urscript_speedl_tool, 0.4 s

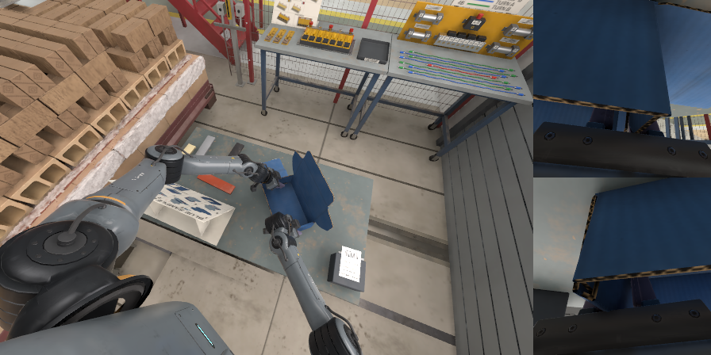R 137 866 192, 48 87 9, -29 7 95, 25. L 71 864 428, 54 83 17, -29 0 96, 22. Base. Head 41 62. Camera 893, 0 88 47, 100 0 0

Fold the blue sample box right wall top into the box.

speedl(in_tool([0.000, 0.001, -0.001, 0.01, 0.00, -0.01]), a=5) # right
rq_move(196) # right
speedl(in_tool([0.000, 0.000, 0.000, 0.00, 0.00, 0.00]), a=5) # left
rq_move(194) # left
set_base([0.000, 0.000, 0.000])
set_head([0.00, 0.00])
